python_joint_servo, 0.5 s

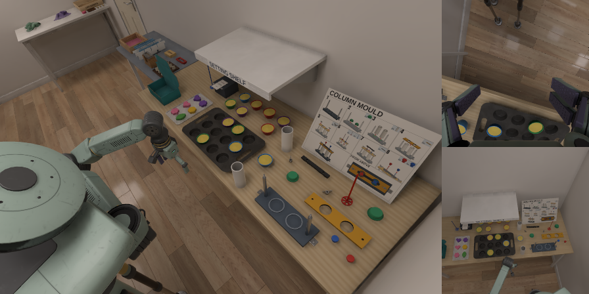R joints -85 108 59 126 56 102 130, 530 85 990, 0 0 -100, 0 100 0, 120. Torso joints 593. Base. Camera 195 -538 1764, 48 48 -73, 55 -82 -18
arm.servo_j([-1.489, 1.890, 1.029, 2.208, 0.982, 1.779, 2.270])
arm.gripper.move(0.120)
torso.move(0.593)
base.move(0.000, 0.000, 0.000)

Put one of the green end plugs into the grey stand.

arm.servo_j([-1.490, 1.888, 1.028, 2.207, 0.982, 1.780, 2.271])
base.move(0.071, -0.088, 0.003)
